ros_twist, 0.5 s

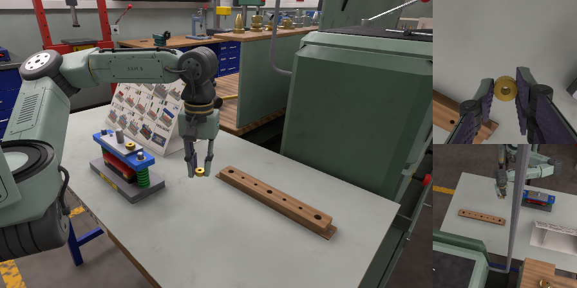R 582 -22 120, 0 -1 -100, -54 84 -1, 23. Base. Camera 198 -429 485, 65 60 -47, 68 -73 2

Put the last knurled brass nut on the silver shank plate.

twist: {linear: {x: -0.040, y: 0.192, z: 0.069}, angular: {x: 0.01, y: -0.01, z: 1.25}}
gripper: {position: 0.001}
cmd_vel: {linear: {x: 0.000, y: 0.000}, angular: {z: 0.000}}
